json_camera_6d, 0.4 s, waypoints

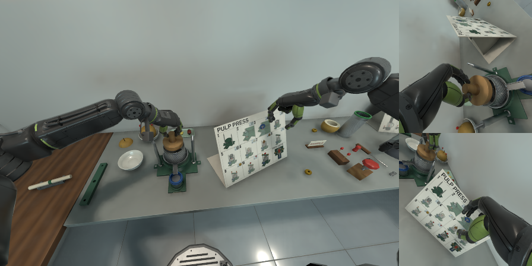R 294 -40 487, 5 69 72, -65 -53 55, 42, tips 15 18 124, 24 75 125, 6 75 126, -10 40 66, -21 39 60. L -119 4 567, -12 52 84, -90 30 -32, 20, tips 15 -29 124, 24 -64 125, 6 -65 125, -10 -43 56, -22 -42 51. Base. Camera 625, 0 -73 -68
{"right": {"position": [0.294, -0.040, 0.487], "rotation": [-0.761, 0.495, -0.420, -0.646, -0.526, 0.553], "gripper": 0.042, "thumb": [0.015, 0.018, 0.124], "index": [0.024, 0.075, 0.125], "middle": [0.006, 0.075, 0.126], "ring": [-0.010, 0.040, 0.066], "little": [-0.021, 0.039, 0.060]}, "left": {"position": [-0.119, 0.004, 0.567], "rotation": [0.416, 0.799, -0.435, -0.901, 0.297, -0.317], "gripper": 0.020, "thumb": [0.015, -0.029, 0.124], "index": [0.024, -0.064, 0.125], "middle": [0.006, -0.065, 0.125], "ring": [-0.010, -0.043, 0.056], "little": [-0.022, -0.042, 0.051]}, "base": [0.000, 0.000, 0.000]}

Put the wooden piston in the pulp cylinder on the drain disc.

{"right": {"position": [0.440, -0.030, 0.481], "rotation": [-0.821, 0.413, -0.394, -0.570, -0.564, 0.597], "gripper": 0.042, "thumb": [0.015, 0.018, 0.124], "index": [0.024, 0.075, 0.125], "middle": [0.006, 0.075, 0.126], "ring": [-0.010, 0.040, 0.066], "little": [-0.021, 0.039, 0.060]}, "left": {"position": [-0.119, 0.004, 0.566], "rotation": [0.416, 0.798, -0.435, -0.901, 0.297, -0.317], "gripper": 0.006, "thumb": [0.015, -0.046, 0.119], "index": [0.022, -0.055, 0.122], "middle": [0.007, -0.057, 0.122], "ring": [-0.010, -0.043, 0.056], "little": [-0.021, -0.042, 0.051]}, "base": [0.000, 0.000, 0.000]}
